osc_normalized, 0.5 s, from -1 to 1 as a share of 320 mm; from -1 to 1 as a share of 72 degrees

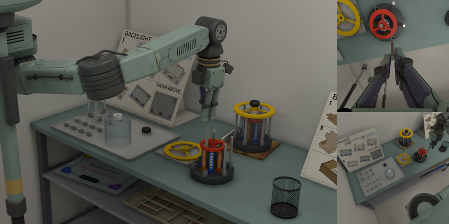R 586 -398 225, -1 0 -100, -22 -98 0, 7. Camera -604 -1301 827, 70 61 -37, 67 -75 2

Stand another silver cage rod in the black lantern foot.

[-0.005, 0.000, -0.155, -0.007, -0.002, 0.000, 1.00]
